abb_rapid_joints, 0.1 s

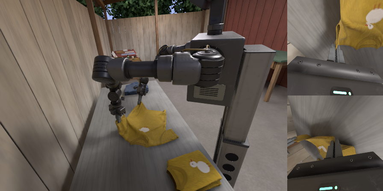R joints 82 30 -126 76 -20 25 -34, 576 -163 89, 0 61 -79, 0 -79 -61, 3. L joints 93 13 -126 83 -53 3 60, 576 156 122, 7 0 -100, -98 20 -7, 3. Torso joints 851. Base. Camera 62 746 680, 41 -80 -45, -91 -41 -9
T_ROB_R: MoveAbsJ [81.9,30.0,-125.5,75.8,-19.6,25.5,-33.7], vmax, fine, tool0;
T_ROB_R: g_MoveTo 2.6;
T_ROB_L: MoveAbsJ [92.8,12.7,-126.3,82.6,-53.4,3.1,59.9], vmax, fine, tool0;
T_ROB_L: g_MoveTo 2.6;
Set_torso [850.6];
Set_base [0.0,0.0,0.0];

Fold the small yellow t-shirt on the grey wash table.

T_ROB_R: MoveAbsJ [80.1,28.0,-125.5,70.7,-19.0,27.9,-34.5], vmax, fine, tool0;
T_ROB_R: g_MoveTo 0.3;
T_ROB_L: MoveAbsJ [91.2,11.4,-127.1,77.7,-52.3,4.5,56.8], vmax, fine, tool0;
T_ROB_L: g_MoveTo 0.5;
Set_base [0.2,0.0,0.0];
